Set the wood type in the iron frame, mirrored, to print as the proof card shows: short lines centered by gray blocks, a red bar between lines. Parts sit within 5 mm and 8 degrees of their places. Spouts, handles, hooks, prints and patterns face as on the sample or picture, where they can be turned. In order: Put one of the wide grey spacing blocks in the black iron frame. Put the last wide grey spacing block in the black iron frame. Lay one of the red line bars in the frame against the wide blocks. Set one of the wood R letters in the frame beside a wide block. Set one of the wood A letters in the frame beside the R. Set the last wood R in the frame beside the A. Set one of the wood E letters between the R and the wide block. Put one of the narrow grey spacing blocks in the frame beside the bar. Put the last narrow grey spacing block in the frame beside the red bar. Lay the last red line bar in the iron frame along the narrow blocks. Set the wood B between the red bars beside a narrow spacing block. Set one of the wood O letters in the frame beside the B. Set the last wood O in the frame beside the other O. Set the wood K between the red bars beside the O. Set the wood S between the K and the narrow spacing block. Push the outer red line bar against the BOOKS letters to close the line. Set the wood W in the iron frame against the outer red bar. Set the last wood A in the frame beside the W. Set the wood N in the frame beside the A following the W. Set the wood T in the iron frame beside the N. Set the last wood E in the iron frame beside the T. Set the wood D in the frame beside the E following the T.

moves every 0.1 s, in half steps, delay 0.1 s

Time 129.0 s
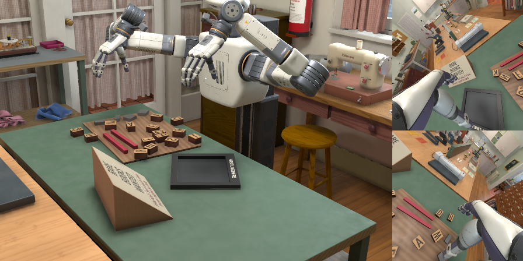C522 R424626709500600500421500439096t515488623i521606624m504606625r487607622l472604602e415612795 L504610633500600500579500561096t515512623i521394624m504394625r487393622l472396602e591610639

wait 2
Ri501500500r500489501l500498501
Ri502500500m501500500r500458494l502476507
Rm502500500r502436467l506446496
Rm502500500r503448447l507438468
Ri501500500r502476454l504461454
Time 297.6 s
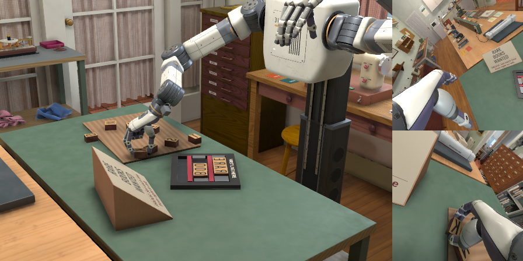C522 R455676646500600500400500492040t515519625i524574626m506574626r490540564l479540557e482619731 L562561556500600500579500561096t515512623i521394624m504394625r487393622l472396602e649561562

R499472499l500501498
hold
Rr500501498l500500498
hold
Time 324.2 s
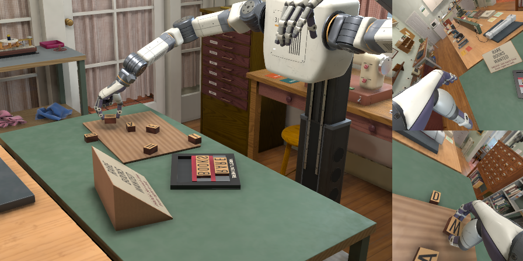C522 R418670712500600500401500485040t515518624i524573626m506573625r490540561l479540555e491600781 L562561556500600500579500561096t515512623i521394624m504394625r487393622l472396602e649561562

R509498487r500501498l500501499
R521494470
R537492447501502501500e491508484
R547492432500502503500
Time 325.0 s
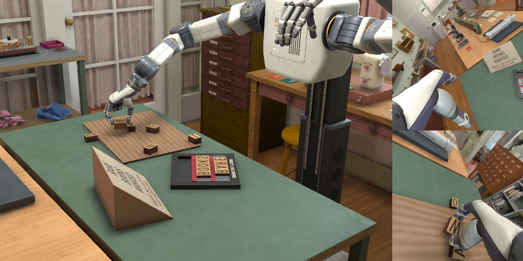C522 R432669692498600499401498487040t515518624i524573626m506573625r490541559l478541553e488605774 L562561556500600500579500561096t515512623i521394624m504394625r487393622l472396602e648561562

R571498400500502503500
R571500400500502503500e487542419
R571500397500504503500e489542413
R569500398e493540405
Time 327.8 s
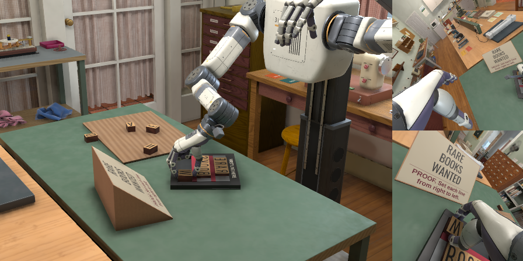C522 R494677603497600500400497497040t515518624i524573626m506573625r490541559l478541553e507630687 L562561556500600500579500561096t515512623i521394624m504394625r487393622l472396602e649561562

R494506497500500494500t500502500i500499500m500499500
R496502499t500499500i500501500m500501500
Rt500497500i500504500m500503500
hold
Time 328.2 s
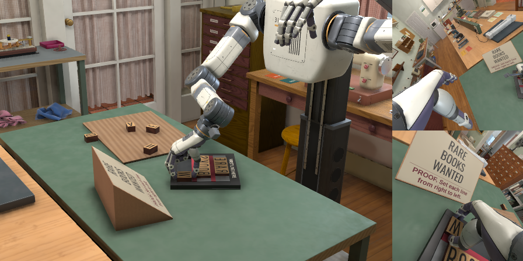C522 R493677603500600500400500497042t515517624i524574626m506574626r490541559l478541553e507629687 L562561556500600500579500561096t515512623i521394624m504394625r487393622l472396602e649561562

R500500500
Rt500500499i500502500m500502500r500500502l500500501
Rt500501500i500501500
Rl501498503
Rr500500502l501498503
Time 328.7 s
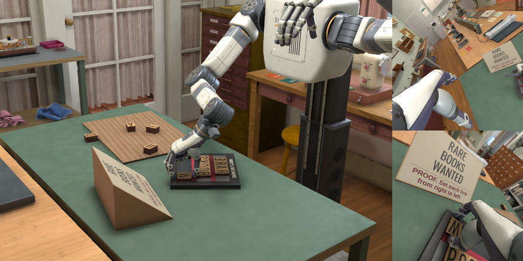C522 R493677603500600500400500496047t515516624i524578626m507577626r490541560l478541554e507629687 L562561556500600500579500561096t515512623i521394624m504394625r487393622l472396602e649561562

R497500500l501499504
Rr500500502l500499502
Rr500500502l500500502
Rr500500502
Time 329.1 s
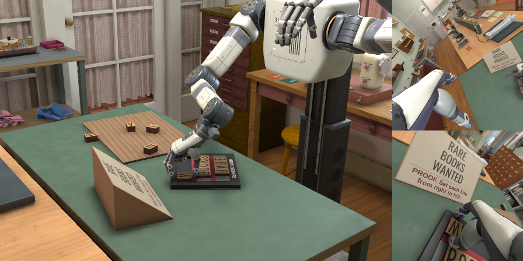C522 R492677603500600500400500496047t515516624i524578626m507578626r490541564l479539559e507629687 L562561556500600500579500561096t515512623i521394624m504394625r487393622l472396602e649561562

Rr500500502
hold
R500500500r500499501
Rr500499501
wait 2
R500494500
R500488500
R500482500
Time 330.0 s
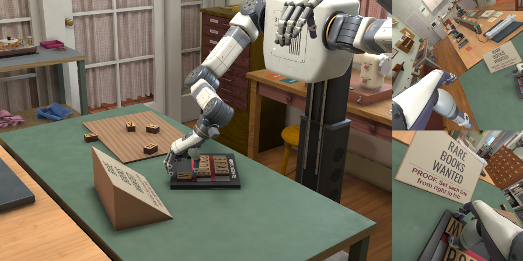C522 R492677603500600500400500496047t515516624i524578626m507578626r490540566l479539559e507629687 L562561556500600500579500561096t515512623i521394624m504394625r487393622l472396602e649561562

R497480503500498500500t500498500i500502500m500502500
R491480516500492500500
R482480535500482500500e460496545
R469484561500470500500e441498581
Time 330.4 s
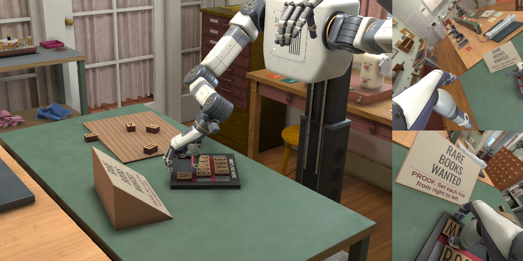C522 R492673604500600499400500494049t515515624i524579626m507579626r490540566l479539559e505629688 L562561556500600500579500561096t515512623i521394624m504394625r487393622l472396602e649561562

R458486580500460500500t500499500l500500501e431496610
R448490601501450499500e429490640
R441492614501444499500e433478662
R439494620500440500500e443464672
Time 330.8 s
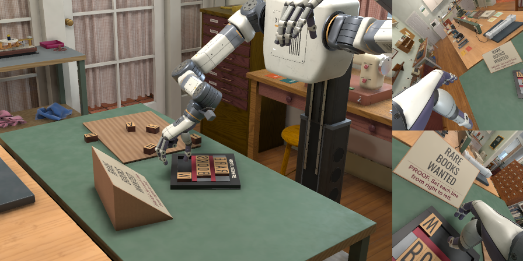C522 R483670621500600500406500465051t515514624i524580626m507580626r490540566l478539560e489626716 L562561556500600500579500561096t515512623i521394624m504394625r487393622l472396602e649561562

R439494622500440500500e457452674
R439494620500440500500e471440667
R437496621500440500500e485428658
R437498621500440500500
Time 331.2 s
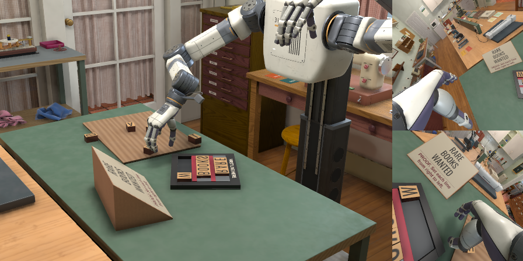C522 R473669642500600500425500434051t515514624i524580626m507580626r490540566l478539560e483619742 L562561556500600500579500561096t515512623i521394624m504394625r487393622l472396602e649561562

R437498621501440499500
R441500614500442497500
R444500605499446499500e513430579
R446504599500450500500e513442560
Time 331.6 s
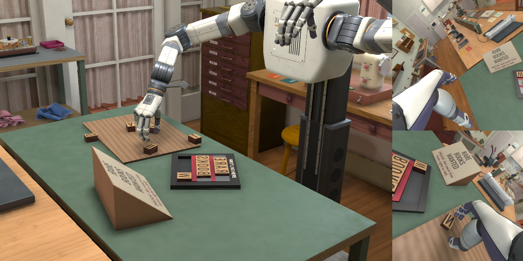C522 R461669665500600501457501410051t515514624i524580626m507580626r490540566l478539560e484604767 L562561556500600500579500561096t515512623i521394624m504394625r487393622l472396602e649561562

R447504595500452500500
R449506594500452500500
R449506599500448500500
R446506605500444500500
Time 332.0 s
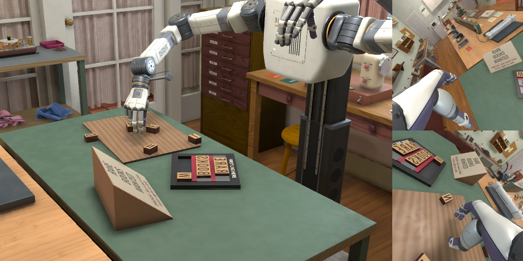C522 R451670684500600501488501401051t515514624i524580626m507580626r490540566l478539560e487595777 L562561556500600500579500561096t515512623i521394624m504394625r487393622l472396602e649561562

R452504596499448499500
R461506580499456499500
R471506560500468500500
R479504538500478500500
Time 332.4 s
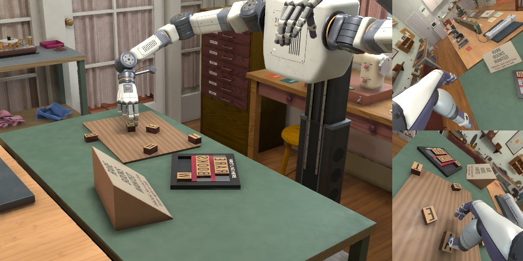C522 R441671703500600500521500402051t515514624i524580626m507580626r490540566l478539560e488596778 L562561556500600500579500561096t515512623i521394624m504394625r487393622l472396602e649561562

R488500519500488500500
hold
R500500500
hold
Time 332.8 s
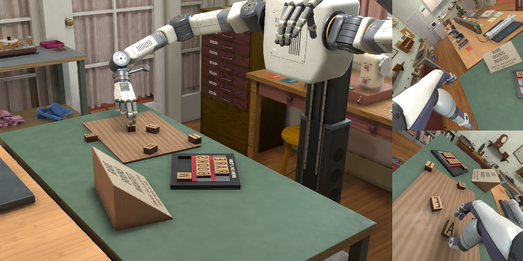C522 R438671708500600499531499405051t515514624i524580626m507580626r490540566l478539560e488597777 L562561556500600500579500561096t515512623i521394624m504394625r487393622l472396602e649561562

hold
hold
hold
R500512500
R500524500
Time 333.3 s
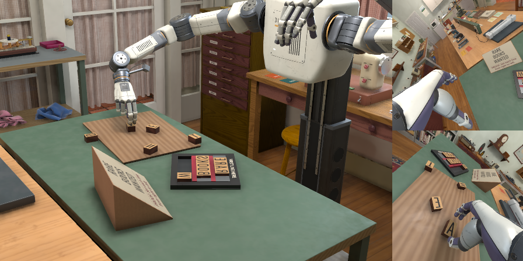C522 R438671708500600500531500405051t515514624i524580626m507580626r490540566l478539560e488597777 L562561556500600500579500561096t515512623i521394624m504394625r487393622l472396602e648561562

R500530500
R499528501t500505500i500495500m500494500
R499518501
R500510500t500505500i500495500m500494500
